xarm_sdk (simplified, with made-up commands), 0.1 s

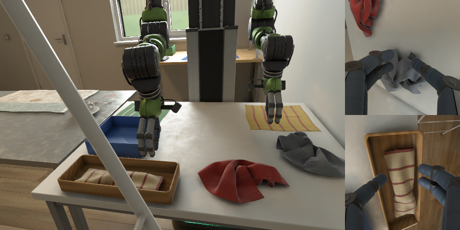R 589 -138 120, 35 0 -94, 94 0 35, 49, tips 0 -34 146, 12 33 146, -12 33 147. L 355 221 102, 50 0 -87, -87 0 -50, 26, tips 0 22 145, 12 -21 146, -12 -21 147. Base. Camera 1071 42 451, -88 -21 -42, -19 98 -7
right.set_servo_cartesian([589.0, -138.4, 119.9, 159.7, -0.1, 90.2])
right.set_gripper_position(332)
right.move_thumb(0.0, -33.7, 145.7)
right.move_index(11.5, 32.5, 146.5)
right.move_middle(-11.5, 32.8, 146.7)
left.set_servo_cartesian([355.0, 221.1, 102.1, -150.1, -0.2, -89.9])
left.set_gripper_position(177)
left.move_thumb(0.0, 22.4, 145.3)
left.move_index(11.5, -20.7, 146.4)
left.move_middle(-11.5, -21.3, 146.7)
base.move(0.0, 0.0, 0.0)

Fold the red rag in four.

right.set_servo_cartesian([580.8, -103.4, 122.2, 158.8, -0.4, 90.2])
right.set_gripper_position(328)
right.move_thumb(0.0, -33.4, 145.6)
right.move_index(11.5, 32.2, 146.4)
right.move_middle(-11.5, 32.5, 146.7)
left.set_servo_cartesian([355.1, 220.9, 102.1, -150.2, -0.2, -89.9])
left.set_gripper_position(180)
left.move_index(11.5, -20.8, 146.3)
left.move_middle(-11.5, -21.7, 146.7)
base.move(0.0, -0.1, 0.0)
